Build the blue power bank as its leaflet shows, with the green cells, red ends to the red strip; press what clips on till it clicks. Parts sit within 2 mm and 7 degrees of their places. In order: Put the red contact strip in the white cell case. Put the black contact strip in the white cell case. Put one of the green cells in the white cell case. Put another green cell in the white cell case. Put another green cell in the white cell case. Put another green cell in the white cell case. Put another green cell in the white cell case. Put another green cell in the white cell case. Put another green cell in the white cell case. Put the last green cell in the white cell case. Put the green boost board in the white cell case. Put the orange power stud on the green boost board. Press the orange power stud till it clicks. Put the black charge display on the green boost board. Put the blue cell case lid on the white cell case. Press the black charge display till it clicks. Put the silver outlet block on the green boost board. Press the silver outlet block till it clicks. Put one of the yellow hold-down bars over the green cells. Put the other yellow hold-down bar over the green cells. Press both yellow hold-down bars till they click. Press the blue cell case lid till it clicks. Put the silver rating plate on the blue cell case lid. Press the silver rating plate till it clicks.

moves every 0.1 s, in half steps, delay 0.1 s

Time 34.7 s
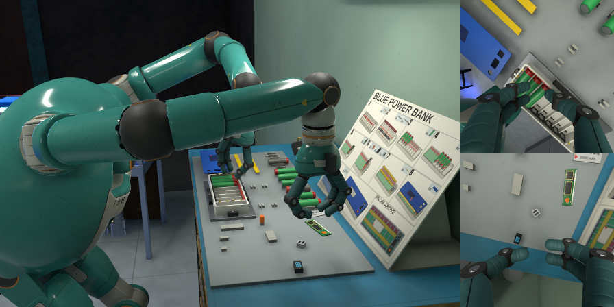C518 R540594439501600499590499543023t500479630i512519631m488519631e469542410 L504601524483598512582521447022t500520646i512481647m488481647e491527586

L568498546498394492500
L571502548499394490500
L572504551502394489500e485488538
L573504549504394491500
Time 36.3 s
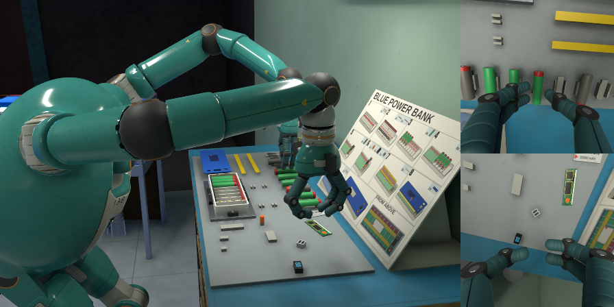C518 R540595439501600499590499543023t500479630i512519631m488519631e469543410 L539605547498600500486499599022t500520646i512481647m488481647e487523593

L497522501500502496500
L499524502
L500520500
L499512502
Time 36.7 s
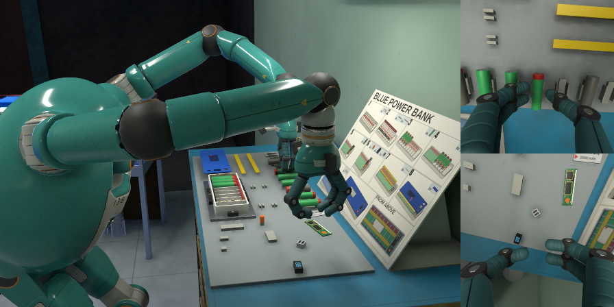C518 R540595439501600499590499543023t500479630i512519631m488519631e469543410 L539610548500600501487499599026t500522646i512479647m488479647e488524594

hold
hold
hold
Lt500495500i500506500m500506500
hold
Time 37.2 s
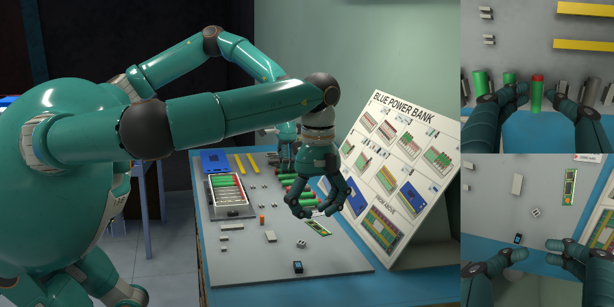C518 R540595439501600499590499543023t500479630i512519631m488519631e469543410 L539610548500600501487499599025t500521646i512480647m488480647e488524594

Lt500495500
Lt500495500i500506500m500506500
Lt500497500i500506500m500501500
Lt500496498i500503498m500504498
